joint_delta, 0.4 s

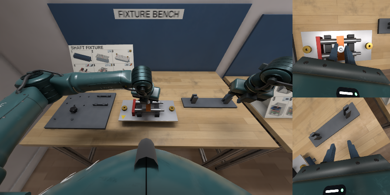R joints 70 83 -68 122 -113 82 63, 431 -398 152, 37 -17 -91, -40 -92 1, 38. L joints 81 19 -86 108 -121 86 73, 456 -10 116, 39 -11 -91, -26 -96 1, 21. Torso joints 427. Base. Head 0 46. Camera 110 0 492, 70 0 -72, 0 -100 0

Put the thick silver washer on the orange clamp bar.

R500499500499500500500500 L490500492497487491501479 E500500
